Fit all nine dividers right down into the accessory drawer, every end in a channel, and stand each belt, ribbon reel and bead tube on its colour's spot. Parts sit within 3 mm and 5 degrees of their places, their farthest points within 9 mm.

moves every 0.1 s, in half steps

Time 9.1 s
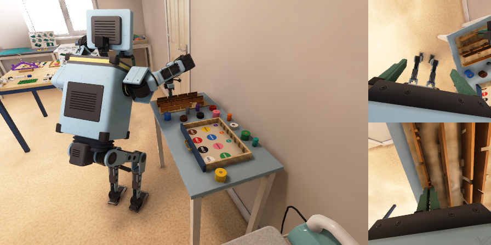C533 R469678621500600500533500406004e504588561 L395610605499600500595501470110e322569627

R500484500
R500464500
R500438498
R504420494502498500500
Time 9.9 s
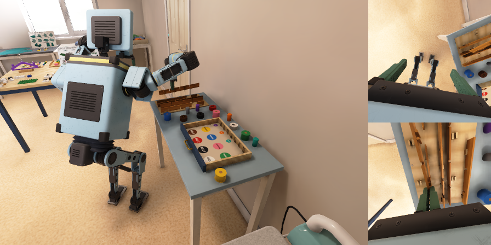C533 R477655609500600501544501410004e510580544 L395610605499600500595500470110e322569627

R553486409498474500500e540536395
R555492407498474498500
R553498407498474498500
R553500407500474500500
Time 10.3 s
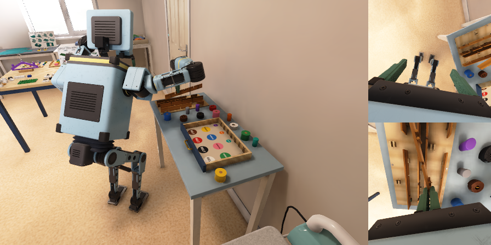C533 R487654592500600501559501419004e518590520 L395610605499600500595500470110e322569627

R555502407498474500500
R554502405498474498500
R554502405498474498500
R555502407498474500500
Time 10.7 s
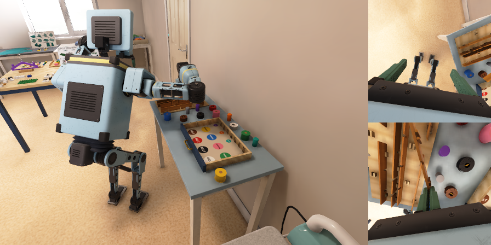C533 R499654572500600502574501433004e518611497 L395610605499600500595500470110e322569627

R555502407498474500500e465604421
R554502405498476498500e459576423
R554502405498476498500e455548423
R556502403498474498500e453524425
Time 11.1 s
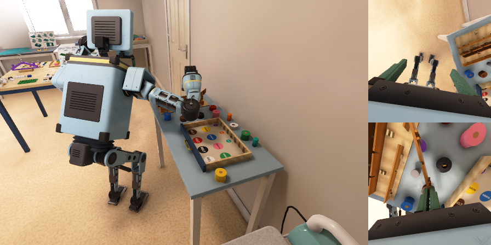C533 R512654549499600502587502450004e509629479 L395610605499600500595500470110e322569627

R556500405498474500500e453506427
R554500403498474500500e451492427
R554500405498474498500e451478431
R555500407498476498500e451466433
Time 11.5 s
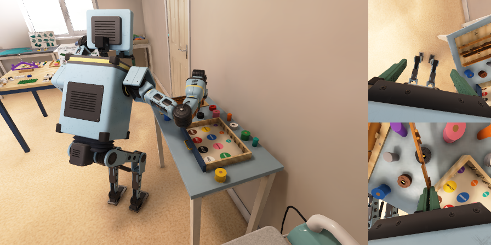C533 R524654529499600501595501468004e498628463 L395610605499600500595500470110e322569627

R555500407500474500500e451458439
R555500407500474500500e451452443
R555498407500474498500e457466457
R553498407500474498500
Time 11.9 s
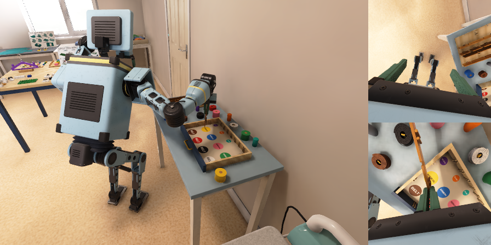C533 R536654509500600502599501487004e489619452 L395610605499600500595500470110e322569627

R553500407500474500500
R553502407498474500500
R553502409500474500500
R553502409500474498500
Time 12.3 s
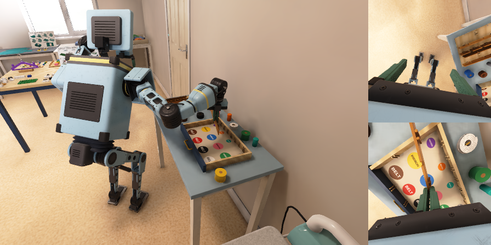C533 R546654491499600501600501504004e485619449 L395610605499600500595500470110e322569627

R555504409500472498500
R553508409500472500500
R549520417500476500500
R545530427500480498500
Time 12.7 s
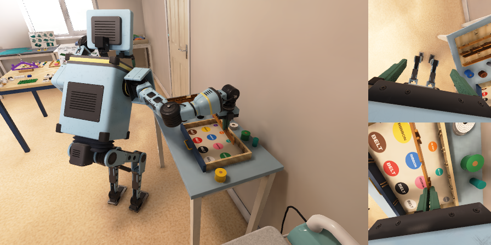C533 R559657470499600502597500525004e485617449 L395610605499600500595500470110e322569627

R529534454500486498500
R516534480500492498500
R506522496
R502510500
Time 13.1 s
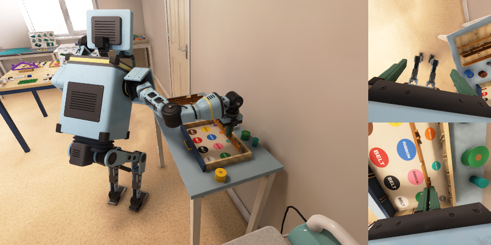C533 R562662465500600501595499530004e486619450 L395610605499600500595500470110e322569627

R500502502
hold
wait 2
R500506500498500500500
R500512500498498500500
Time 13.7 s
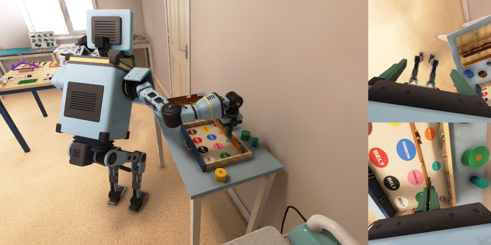C533 R562663465500600501596500530004e486619450 L395610605499600500595501470110e322569627

R502520500
R502524500
R500522500
R500518500
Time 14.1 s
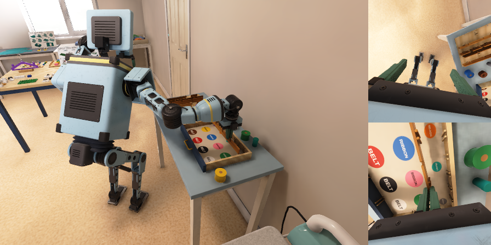C533 R562667465500600500595500530004e486621450 L395610605499600500595501470110e322569627

R500516500
R500518500
R500520500498500500500
R500520502
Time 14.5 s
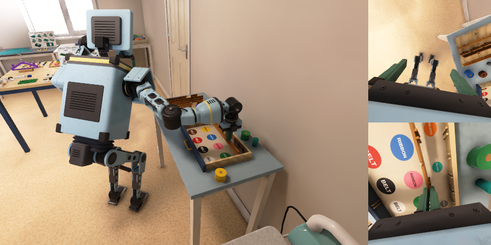C533 R562671465500600501595500530004e486622450 L395610605499600500595500470110e322569627

R500520502
R500518502500500500518
R500512502
hold
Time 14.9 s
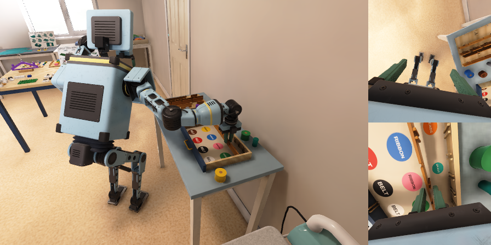C533 R562674465500600500595500530022e486623450 L395610605499600500595501470110e322569627

hold
hold
hold
R492500524e500494498
R485498552498500500500
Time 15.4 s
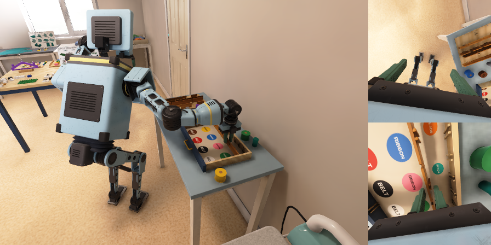C533 R561674467500600500595500530022e486623450 L395610605499600500595501470110e322569627

R477498578
R472498594
R470498601
R471498592500500500500
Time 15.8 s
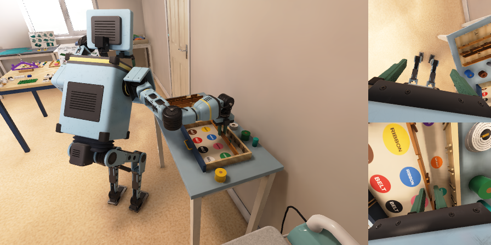C533 R555674486500600499595500530022e487624451 L395610605499600500595501470110e322569627

R477500570
R487500544
R494500520
R498500506
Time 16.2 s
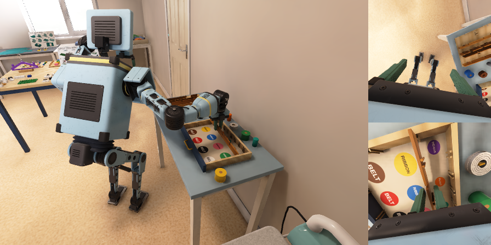C533 R552674497500600499595500530022e489624453 L395610605499600500595501470110e322569627

hold
R500500500500500500478
hold
hold
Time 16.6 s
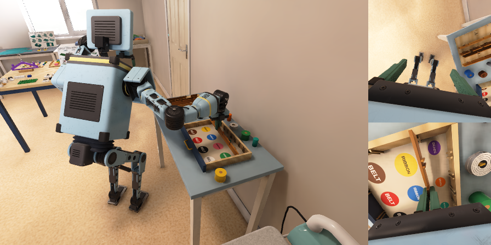C533 R552674497500600499595500530004e489624453 L395610605499600500595501470110e322569627

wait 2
R500506500
R500514500
R500524500
R502530500
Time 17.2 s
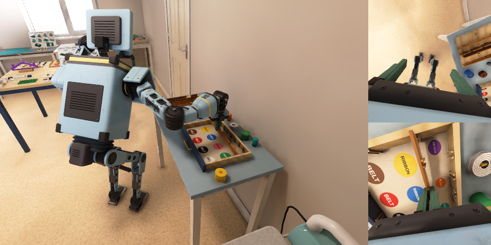C533 R552676497500600499595500530004e488625453 L395610605499600500595500470110e322569627

R502532500502500500500
R502532500
R502526500
R502522500
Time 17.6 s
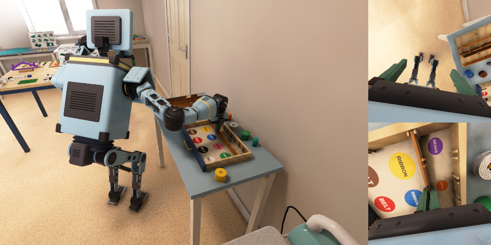C533 R552680497501600499595500530004e488626453 L394610605500600500595500470110e322569627

R502524500
R502524500
hold
hold
R502510500
